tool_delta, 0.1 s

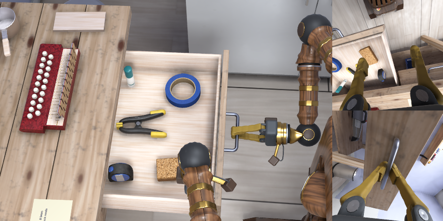R 101 1492 721, -99 9 10, -9 -100 1, 1. L -16 1328 480, 0 100 0, -10 0 -100, 100. Camera 1537, -6 88 47, 100 7 0

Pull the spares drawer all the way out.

R501503488500501500539 L503501499500499500500
